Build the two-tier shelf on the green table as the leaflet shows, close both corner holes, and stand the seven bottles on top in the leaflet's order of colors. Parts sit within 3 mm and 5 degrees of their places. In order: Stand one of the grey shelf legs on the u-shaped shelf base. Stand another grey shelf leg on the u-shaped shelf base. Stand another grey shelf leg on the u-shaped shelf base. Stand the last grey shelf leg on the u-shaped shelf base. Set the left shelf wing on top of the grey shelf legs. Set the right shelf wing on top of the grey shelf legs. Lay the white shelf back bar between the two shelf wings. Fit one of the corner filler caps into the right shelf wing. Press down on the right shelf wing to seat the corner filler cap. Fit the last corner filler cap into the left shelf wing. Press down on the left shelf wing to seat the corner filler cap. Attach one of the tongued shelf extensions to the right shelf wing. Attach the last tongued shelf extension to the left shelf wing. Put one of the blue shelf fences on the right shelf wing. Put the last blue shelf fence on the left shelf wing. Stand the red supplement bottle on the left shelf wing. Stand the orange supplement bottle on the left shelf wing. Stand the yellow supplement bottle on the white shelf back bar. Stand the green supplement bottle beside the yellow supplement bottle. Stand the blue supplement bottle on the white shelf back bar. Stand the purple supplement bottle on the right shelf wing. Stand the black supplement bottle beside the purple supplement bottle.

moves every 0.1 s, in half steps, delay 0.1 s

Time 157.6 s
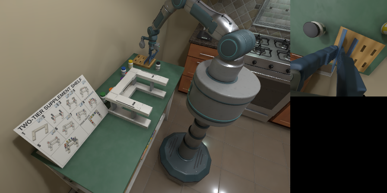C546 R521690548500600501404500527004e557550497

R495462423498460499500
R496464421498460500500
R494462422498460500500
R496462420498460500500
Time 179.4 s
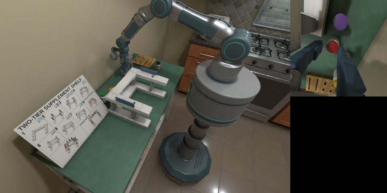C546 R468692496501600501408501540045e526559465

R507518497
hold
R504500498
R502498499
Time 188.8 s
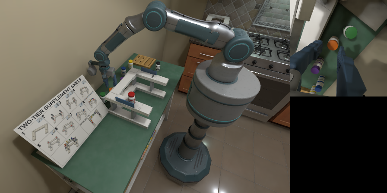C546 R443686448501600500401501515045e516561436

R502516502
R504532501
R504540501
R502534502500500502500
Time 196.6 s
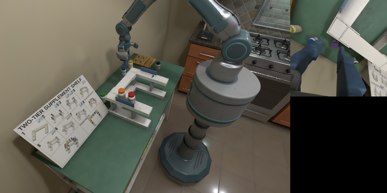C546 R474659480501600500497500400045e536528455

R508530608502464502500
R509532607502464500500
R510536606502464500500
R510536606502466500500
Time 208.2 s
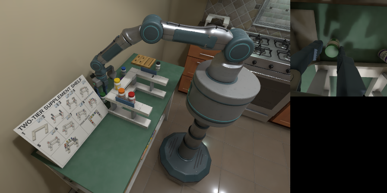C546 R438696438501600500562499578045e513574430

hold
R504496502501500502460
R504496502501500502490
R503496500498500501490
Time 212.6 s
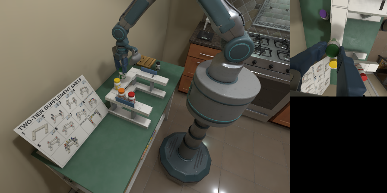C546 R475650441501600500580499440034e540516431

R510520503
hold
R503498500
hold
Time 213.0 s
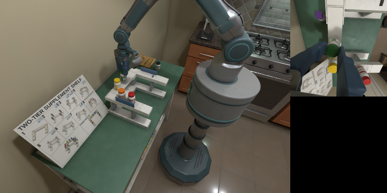C546 R476653441501600500578499438034e538517432

hold
hold
R504506499
R506514498500502503500
R506516498
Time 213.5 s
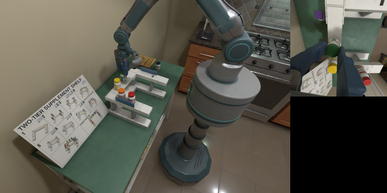C546 R476654441501600500578499437034e538518432

R504512499
R503506500
hold
hold
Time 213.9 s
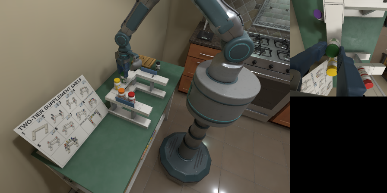C546 R476656441500600499578500437034e537519432

hold
R504500502
hold
hold
R503502500502500499511
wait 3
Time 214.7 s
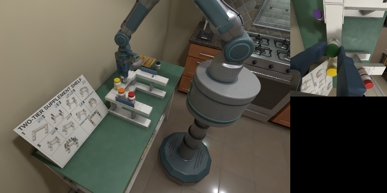C546 R476657441501600500578499437045e537519432

R504492499
R506480498498500501500
R507460499
R505440506498502501500
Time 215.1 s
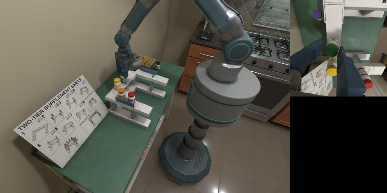C546 R477655440500600499578499437045e539517431

R498438525501512502500
R491454555500524500500
R485478577500534500500
R483496586500536500500
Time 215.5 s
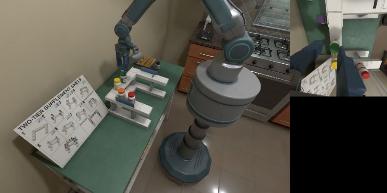C546 R475644448500600499570500429045e542514435

R485514586501536499500
R484528584500536500500
R484540584500538500500
R485548584502538501500
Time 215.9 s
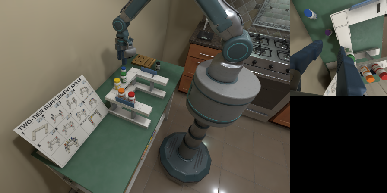C546 R471648465500600499549499413045e538522445

R485552584502536501500
R485552583502536501500
R485554581502536501500
R484558583502538501500
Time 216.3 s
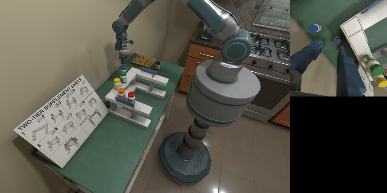C546 R467659482501600499524499403045e533534455

R483560582502538502500
R485562583502536502500
R487564575502532502500
R488564564502528502500
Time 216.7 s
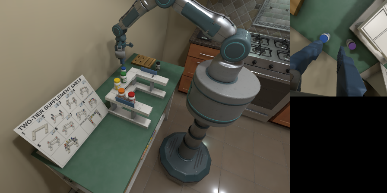C546 R464673500501600499498500400045e529551466

R491560545502522502500
R494552523502512502500
R499536506
hold
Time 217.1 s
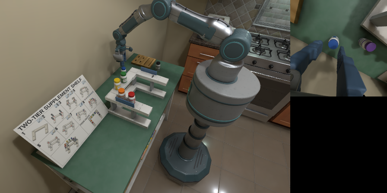C546 R462685508501600500485500401045e528564470

hold
R502496498500500500500
R502498498
hold
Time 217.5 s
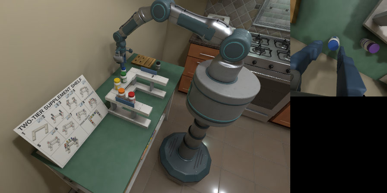C546 R462686508501600500485500401045e528564470

R504506497
R504522497
R504536497
R502538498
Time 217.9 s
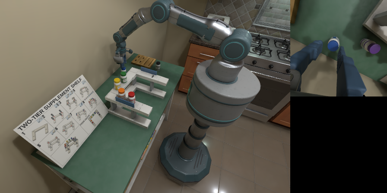C546 R462689508501600500485500401045e527567470

R502528500
R504520501
R504510501
R502504500
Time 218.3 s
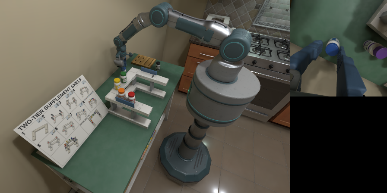C546 R462695508501600500485500401045e527572471

hold
hold
R504496499500500500460
R504496499500500500460
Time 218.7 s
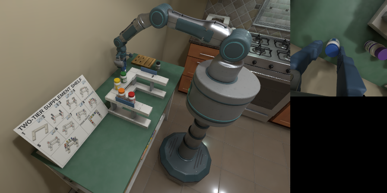C546 R462696508501600500485500401045e527572471

R502496500500500500460
hold
R502498500500500502490
R504498499500500502490
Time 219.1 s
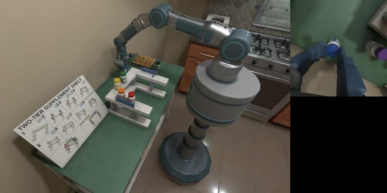C546 R462696509500600500485500401034e527572471

R504498499500500500490
R502498498
hold
hold
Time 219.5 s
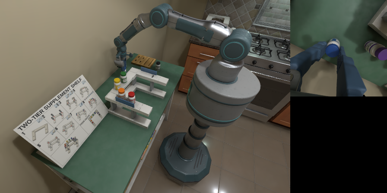C546 R462696509501600500485500401034e527572471

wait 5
R501496496
hold
hold
hold
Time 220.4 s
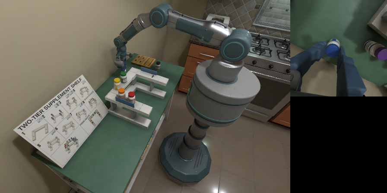C546 R462696508501600500485500401034e527572471

R504472497
R505444491500504500500
R508416476500512500500
R513408457500518500500
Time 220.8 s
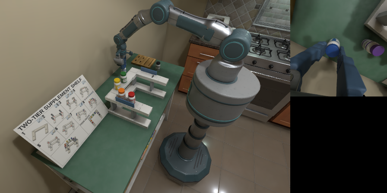C546 R463687506500600500481500402034e528562469

R517404444500524500500
R520408438500526498500
R521410436499528498500
R520410434497528499500
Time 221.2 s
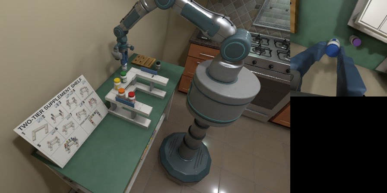C546 R466668495500600501464500407034e531542461

R521410434497530499500
R522414433499530498500
R523428427499532498500
R525444420499534498500
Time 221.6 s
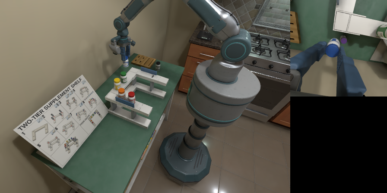C546 R470651481500600500445500417034e538525452

R526464417499536498500
R526482419499536498500
R525498425497534500500
R521508433499530501500
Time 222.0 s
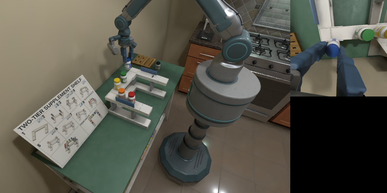C546 R475647464501600500426500433034e541517443

R516522455500520500500
R510530475500510500500
R505524494
hold
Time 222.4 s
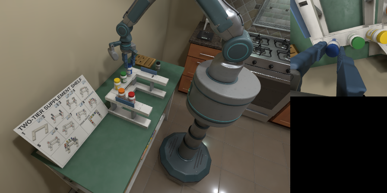C546 R477652458500600500419500441034e539518440

hold
hold
hold
R503498500
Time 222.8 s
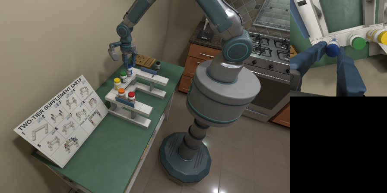C546 R477653458500600500419500441034e540518441

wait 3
R503506500
R501514498
R501518498
R503514500
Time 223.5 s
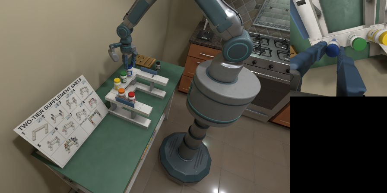C546 R477655458500600500419500441034e538520441

R503506500
hold
hold
R503502500500500500511
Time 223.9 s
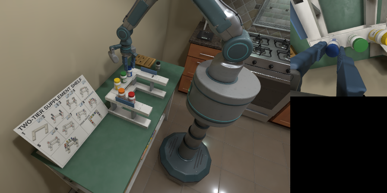C546 R477656458500600500419500441034e538520441

hold
hold
hold
R503488500
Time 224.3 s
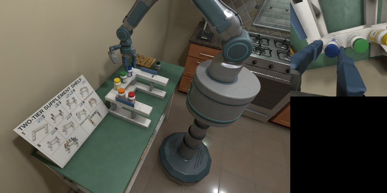C546 R477657458501600500419500441045e538521441

R500478497
R498462499500502500500
R500444507500508500500
R502444521500518500500
